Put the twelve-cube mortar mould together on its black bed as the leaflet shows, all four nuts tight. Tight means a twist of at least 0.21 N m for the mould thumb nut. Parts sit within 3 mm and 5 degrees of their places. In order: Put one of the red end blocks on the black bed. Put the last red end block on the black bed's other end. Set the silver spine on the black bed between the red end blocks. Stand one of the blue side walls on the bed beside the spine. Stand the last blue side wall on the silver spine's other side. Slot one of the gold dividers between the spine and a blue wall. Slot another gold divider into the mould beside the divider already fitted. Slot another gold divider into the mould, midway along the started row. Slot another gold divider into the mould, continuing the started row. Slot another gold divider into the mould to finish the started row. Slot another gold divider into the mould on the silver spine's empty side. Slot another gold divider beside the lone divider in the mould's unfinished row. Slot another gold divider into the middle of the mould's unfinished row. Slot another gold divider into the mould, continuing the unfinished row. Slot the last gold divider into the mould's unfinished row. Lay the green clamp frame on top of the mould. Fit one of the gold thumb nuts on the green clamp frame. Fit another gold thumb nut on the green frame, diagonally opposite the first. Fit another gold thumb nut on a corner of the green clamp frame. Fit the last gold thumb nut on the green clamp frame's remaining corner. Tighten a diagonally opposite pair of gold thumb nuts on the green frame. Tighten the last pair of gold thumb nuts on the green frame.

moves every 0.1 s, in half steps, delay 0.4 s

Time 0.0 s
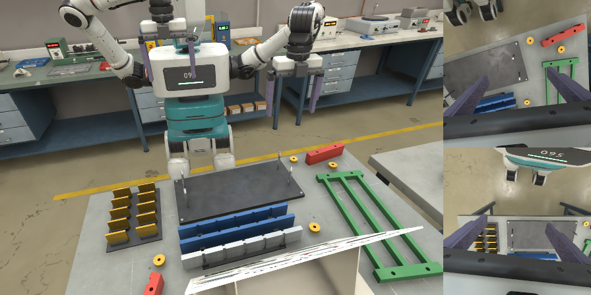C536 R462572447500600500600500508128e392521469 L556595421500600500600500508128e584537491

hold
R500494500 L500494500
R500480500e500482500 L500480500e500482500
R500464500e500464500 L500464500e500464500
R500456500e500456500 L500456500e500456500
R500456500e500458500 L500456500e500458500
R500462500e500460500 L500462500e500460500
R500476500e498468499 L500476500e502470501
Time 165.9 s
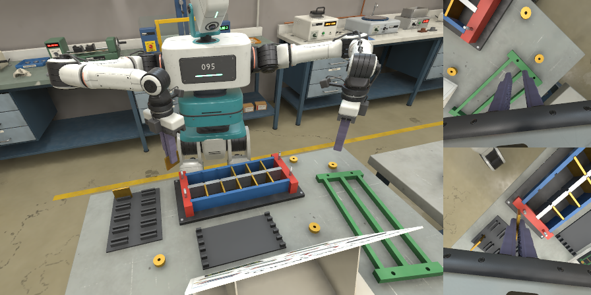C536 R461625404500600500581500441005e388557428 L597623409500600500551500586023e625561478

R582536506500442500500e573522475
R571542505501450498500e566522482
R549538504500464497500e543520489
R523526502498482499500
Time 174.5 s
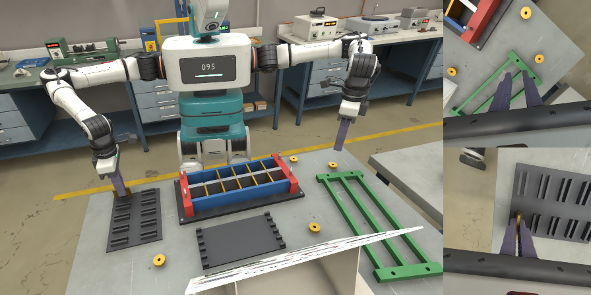C536 R412653397500600500522500402005e363571452 L597623409500600500551500586023e625561478

R566424504500458500500
R581434508500446500500
R593448512500438500500
R602464511500436500500
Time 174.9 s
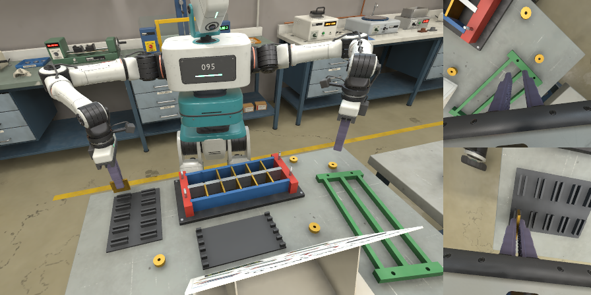C536 R414642398500600500526500403005e363568453 L596623409500600500551500586023e625561478

R606482509501434498500
R607494510501432498500e568480441
R606500511500432500500
R606500511500432500500
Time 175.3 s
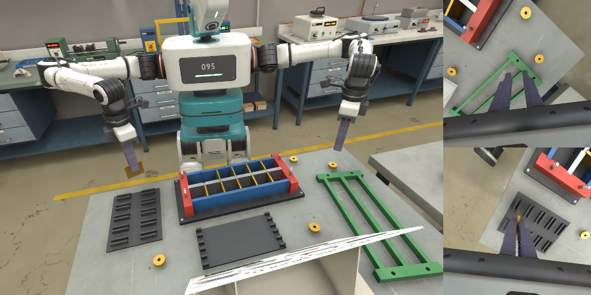C536 R431627399500600499561500421005e370561443 L597623409500600500551500586023e625561478

R604510510501432498500
R603522509500434497500
R587536510500444497500
R564544508498458499500
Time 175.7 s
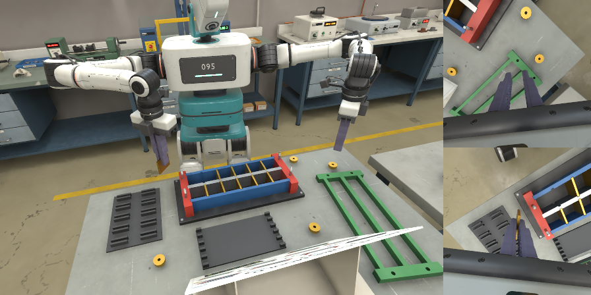C536 R455624402499600500593501463005e386557429 L597623409500600500551500586023e625561478

R538542503498476499500
R514530501501490498500
R501516498
hold
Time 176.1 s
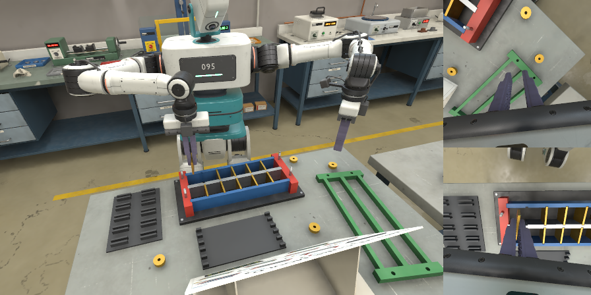C536 R477629404499600501599500511005e404560419 L597623409500600500551500586023e625561478

hold
hold
hold
hold
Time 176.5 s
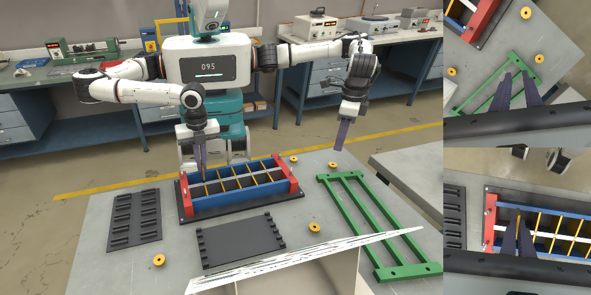C536 R482636404500600501597500523005e408564417 L597623409500600500551500586023e625561478

R499498502
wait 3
R500506500
R500514500500502500500
R500516500
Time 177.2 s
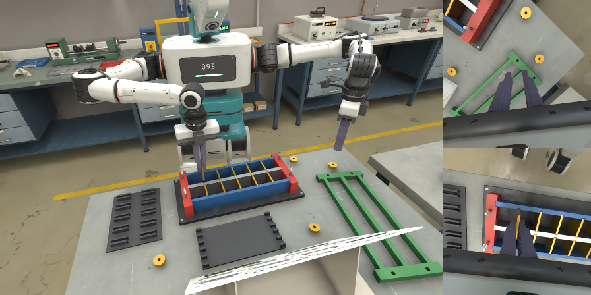C536 R482636405500600501597500523005e408564417 L597623409500600500551500586023e625561479

R500518500
R500526500e501508498
R500534500e501510498
R500540500
R500540500
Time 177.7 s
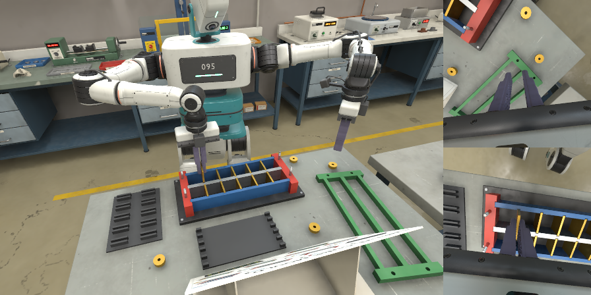C536 R482639405500600501598500522005e408565417 L597623409500600500551500586023e625561479

R500530500
R500520500
R500510500
hold
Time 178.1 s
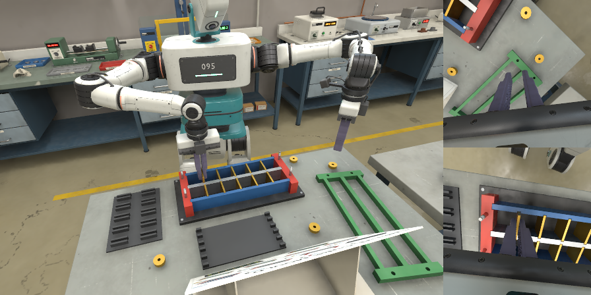C536 R482646404500600501598500522005e409568417 L597623409500600500551500586023e625561478

hold
R500502500500500500518 L503502490500506500511
L507504478500514500500
L514514458500528500500
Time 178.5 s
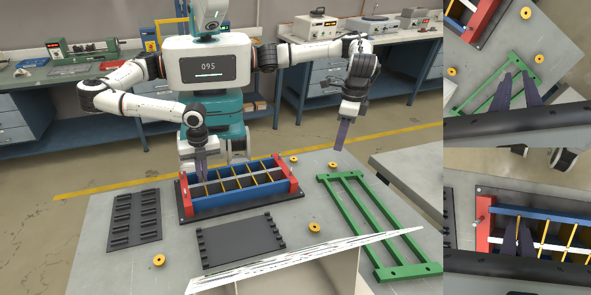C536 R482651405500600501598500522005e409571417 L597623409500600500551500586023e625561479

L518526441500540500500
L521540431500544500500
L522550427500546500500
R500492500 L522556427497548500500
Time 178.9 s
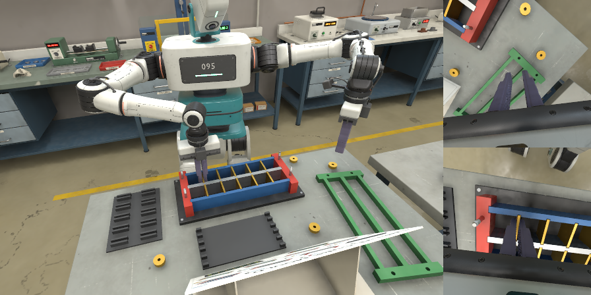C536 R482651405500600500598500522006e409571417 L598624406500600500558500582023e624560477

R500480500 L522560427497548500500
R500460500 L524560428498546499500e463518435
R497444500 L521558428498546499500e456518432
R486432499500504500500 L520552433497544500500
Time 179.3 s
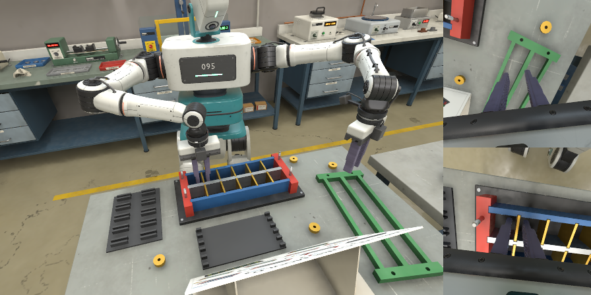C536 R482651405500600501598500522023e409571417 L603633390500600501582500557034e619560465

R473426500500508500500 L520544440497538500500
R451428499500514500500 L514530458498526499500
R432434497500520500500 L507518478497514498500
R418446496500524500500e431472539 L502508491497506498500
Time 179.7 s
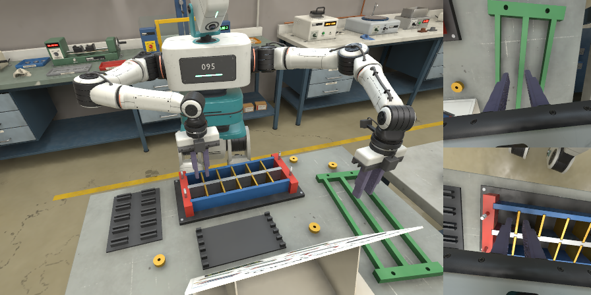C536 R481641405500600500598500521023e408567417 L607646375499600501597500524034e611564449

R411458496502526501500
R405476494502528501500
R402490495502530501500
R401496496500530503500
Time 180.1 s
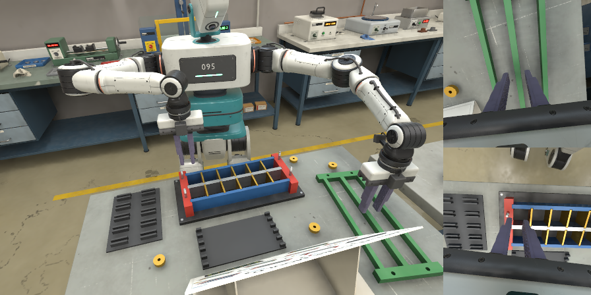C536 R469626404501600499600499509023e398559422 L610652367499600500600501508034e603570440

R402498495499528502500
R402500495500528500500e443510560
R401500496502528501500e450506560
R402500495500528503500
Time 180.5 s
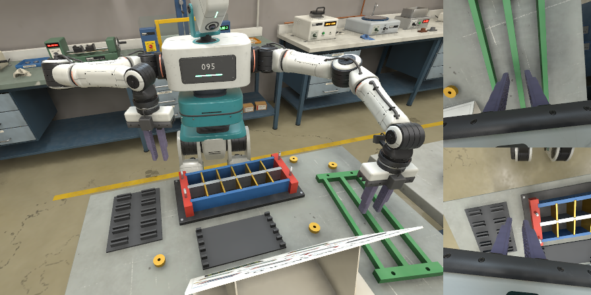C536 R448621403501600500599499487023e381558433 L610652367500600500600500507034e603570440

R402500495499530502500
R402500495499530502500
R404502496502528501500
R406508495502526501500
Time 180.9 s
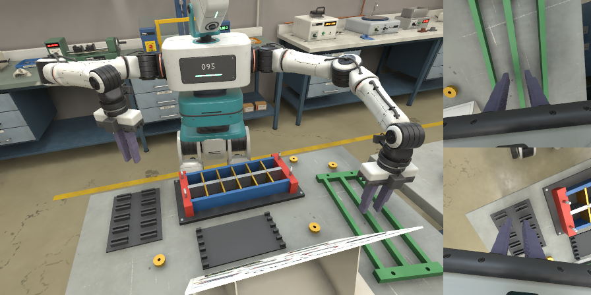C536 R425621402501600500594499465023e368561447 L610652367500600500600500507034e603570440

R416512495499524502500
R438510496499518502500
R462506497499512502500
R484504498
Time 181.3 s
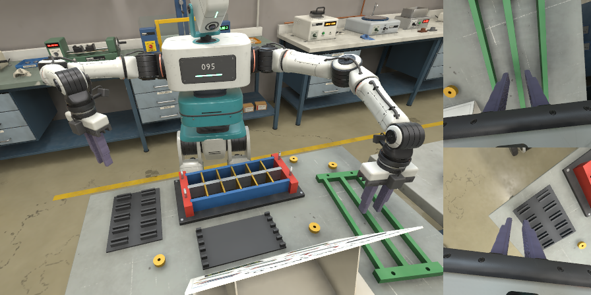C536 R404621401501600500584499445023e360565459 L610652367500600500600500507034e603570440

hold
hold
R500500500
hold
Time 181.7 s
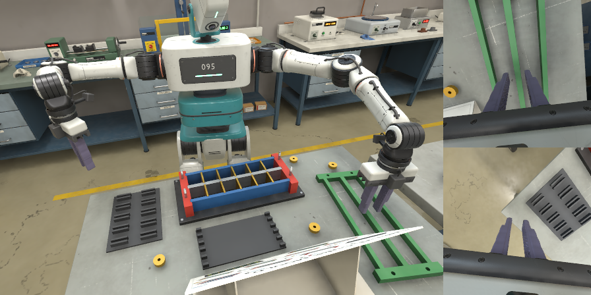C536 R392623400500600499576499435023e357568466 L610652367500600500600500507034e603570440

L501506498
L501514498
L501524498
L501532498
L500528500
L500518500
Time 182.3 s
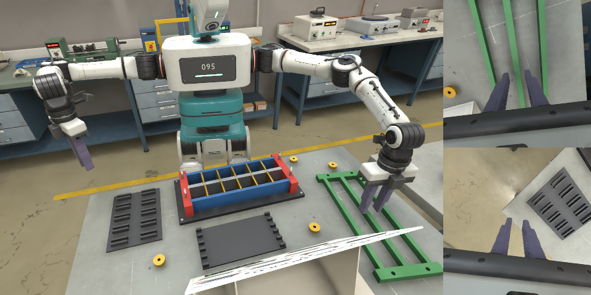C536 R392623400500600499576499435023e357568466 L610653367500600500600500507034e603570440

hold
L500502500
hold
hold
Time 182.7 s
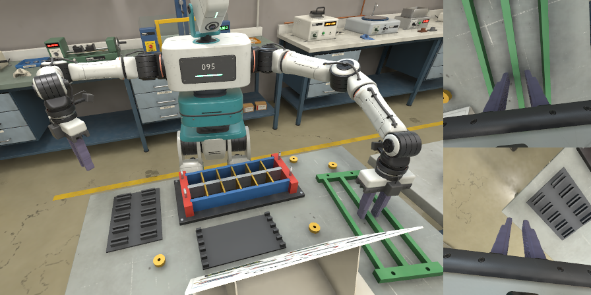C536 R392623400500600499576499435023e357568466 L610659367500600500600500507034e602574439

hold
hold
hold
hold
L500500500500500500466
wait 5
L500494500
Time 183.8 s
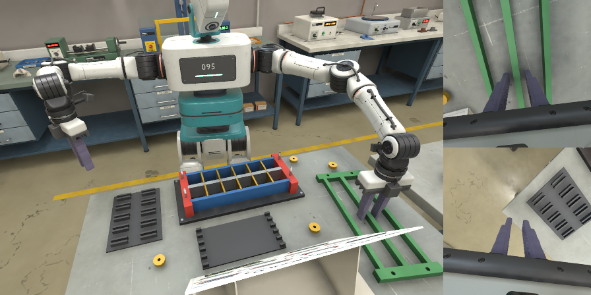C536 R392623400500600499576499435023e357568466 L610660367500600500600500507033e602574439

L500486500
L500466500
L500444500
L501424498e504460505
L500418500
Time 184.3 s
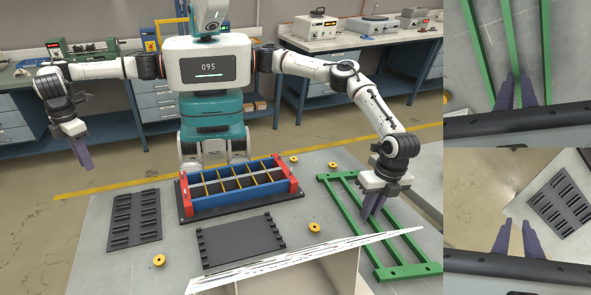C536 R392623400500600499576499435023e357568466 L610660367500600500600500507013e602574439

L498416499
L500416500
L500416500
L500416500
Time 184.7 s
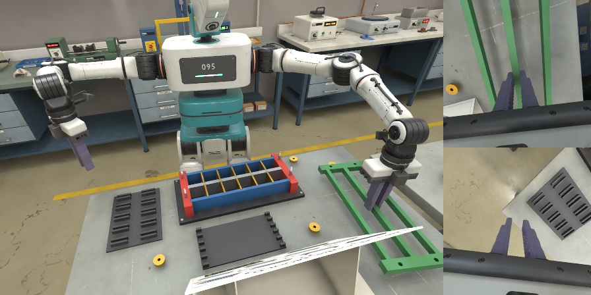C536 R392623400500600499576499435023e357568466 L611647367500600500600500507013e603569440

L498416499
L498416499e482462494
L498418503e484462495
L496422509500502500500e489466502
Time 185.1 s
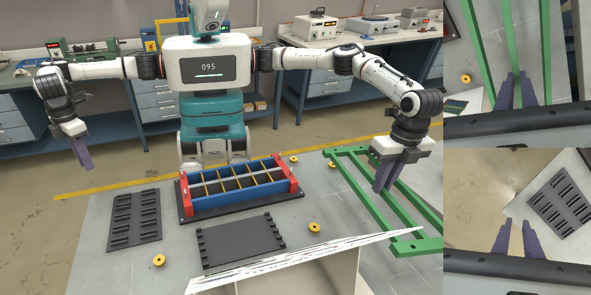C536 R392623400500600499576499435023e357568466 L611629367500600500600500507013e603561441

L487434525500508500500
L473452550500518500500
L458470571500526500500
L443486580500530500500
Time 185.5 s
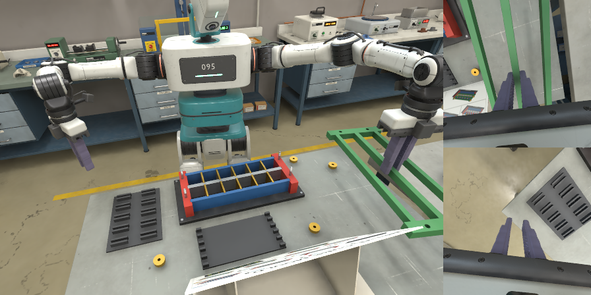C536 R392623400500600499576499435023e357568466 L610611367500600500600500507013e600554441

L433494577502534501500e540496560
L424498568503536502500
L418498556503536502500
L417498545502536501500
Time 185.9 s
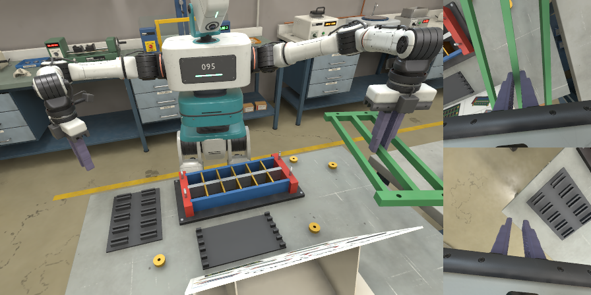C536 R392623400500600499576499435023e357568466 L603602379501600499600499491013e607548451

L414496536502536501500
L409498529502536501500e486488485
L406498520502536501500e478480479
L405498514502536501500e473480470
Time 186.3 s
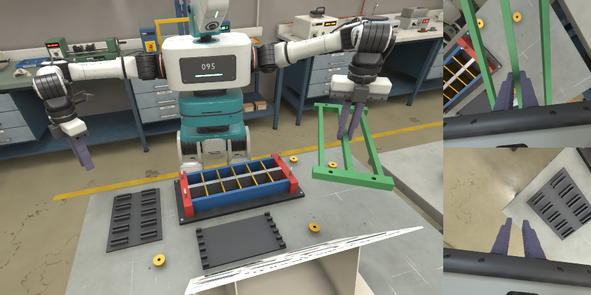C536 R392623400500600499576499435023e357568466 L586602393501600499593499464013e614548461

L403504510502536501500e467484463
L401514506499536502500e461486459
L405526504499534502500e458492456
L408538504502532501500e456500452
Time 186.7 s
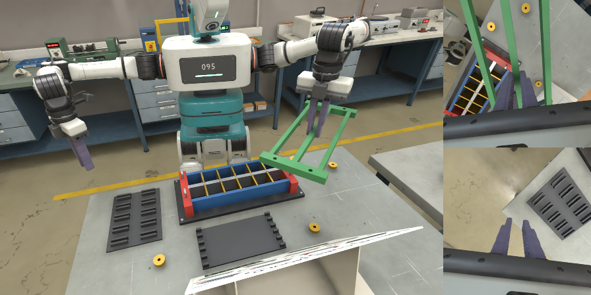C536 R392623400500600499576500435023e357568466 L566602398501600500580499440013e612546458

L410550503502532501500e452506450
L413556503499532502500e451510451
L415558504499530502500e450514453
L415560507499530502500e446518452
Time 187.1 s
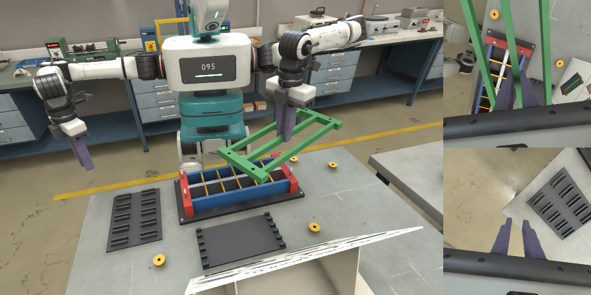C536 R392623400500600499576499435023e357568466 L545607400500600500560500420013e603543449

L421558509500530500500e445520457
L433552510500526500500e449518465
L451540509499518502500
L475526507499510502500
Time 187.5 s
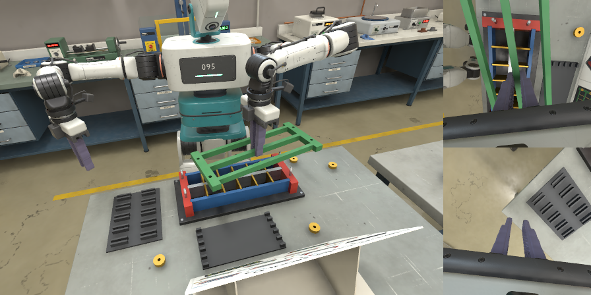C536 R392623400500600499576499435023e357568466 L525620401500600500539500408013e592545438

L492512501
hold
L500498500
hold
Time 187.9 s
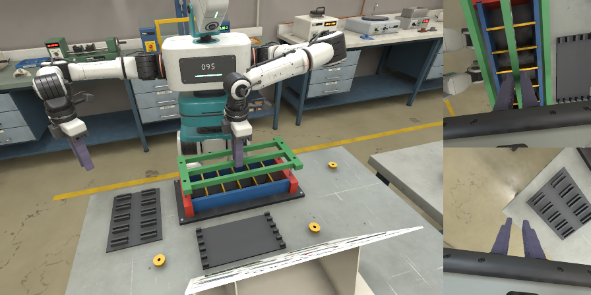C536 R391623400500600499576499435023e357568466 L512631403500600500522500402013e581549430

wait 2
L500498500
L500504500
L500508500
L500508500
L500508500
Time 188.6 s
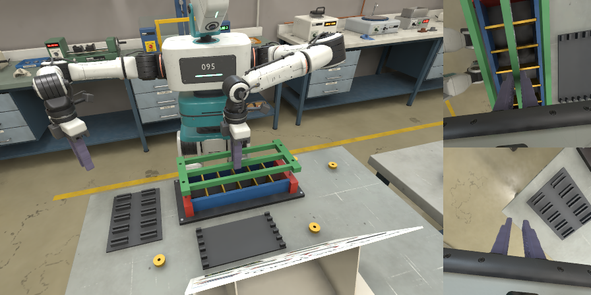C536 R392623400500600499576499435023e357568466 L511633403500600500522500402013e580551429

L500508500
L499508502
L499508502
L500508500
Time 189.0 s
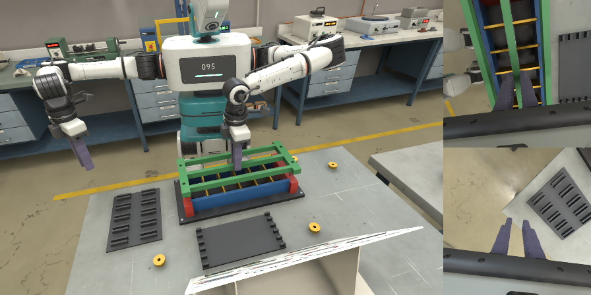C536 R392623400500600499576499435023e357568466 L511634403500600500522500402013e580552429

L500508500
L500506500
L500502500500498500500
hold
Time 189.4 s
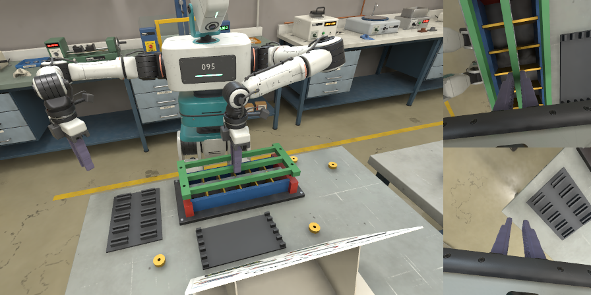C536 R392623400500600499576499435023e357568466 L511637403500600500522500402013e580553428

L498498499500502500500
hold
L502498501
hold
